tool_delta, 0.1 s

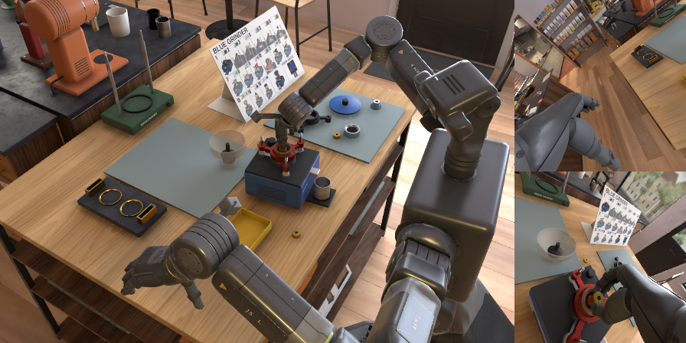R 55 960 1165, 0 100 0, -11 0 99, 16, tips 16 31 124, 24 62 125, 6 62 125, -10 40 62, -21 40 56. L -170 734 496, 0 100 0, 90 0 -44, 96, tips 15 12 123, 21 -106 124, 4 -106 125, -13 -107 122, -28 -104 102. Base. Camera 1142, -2 68 73, 100 2 0

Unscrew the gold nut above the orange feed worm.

R500501500500500440485t501517494i498491497m500493497r500500497l500500499 L500500500500500500500
